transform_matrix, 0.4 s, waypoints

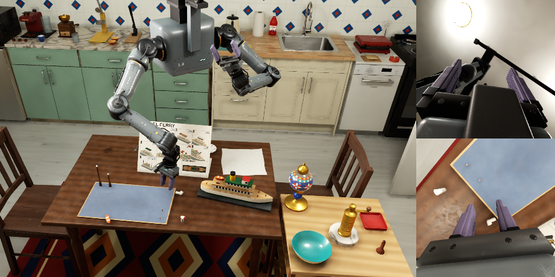R 425 -349 143, 0 -16 -99, -92 -39 7, 42. L 384 -10 795, -12 -45 88, 78 50 37, 94. Base. Camera 1710 -924 1379, -70 44 -56, 53 85 1
right matrix: 0.397 -0.918 -0.001 0.425 -0.905 -0.392 -0.164 -0.349 0.150 0.066 -0.987 0.143; gripper: 0.042
left matrix: 0.609 0.783 -0.125 0.384 -0.739 0.503 -0.449 -0.010 -0.289 0.366 0.885 0.795; gripper: 0.094
base: 0.000 0.000 0.000

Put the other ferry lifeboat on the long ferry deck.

right matrix: -0.004 -0.997 -0.081 0.413 -0.997 0.010 -0.074 -0.405 0.074 0.081 -0.994 0.137
left matrix: 0.609 0.784 -0.125 0.384 -0.739 0.503 -0.449 -0.010 -0.289 0.365 0.885 0.795
